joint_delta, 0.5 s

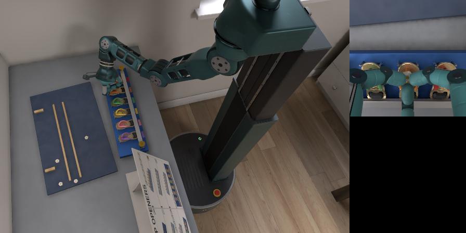R joints 46 35 63 40 -108 81, 454 -285 59, 0 1 -100, -45 -89 0, 7, tips 0 -12 137, 10 6 137, -11 6 137. Torso joints 714. Base. Camera 419 488 1135, -19 -46 -87, -97 24 9

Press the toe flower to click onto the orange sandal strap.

R500500495499504497493t500507499i492495498m508495498 B500500500
